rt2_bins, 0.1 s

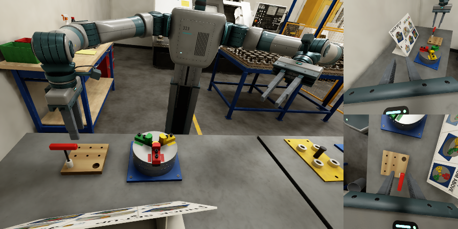R 757 -358 185, 0 1 -100, 96 26 0, 42. L 658 246 353, 61 -57 -54, -68 -73 -1, 32. Base. Camera 1147 -50 567, -83 -2 -56, -10 99 12

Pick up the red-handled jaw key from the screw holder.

0 132 119 123 128 128 125 172 128 128 128 128 128 128 190 128 128 128
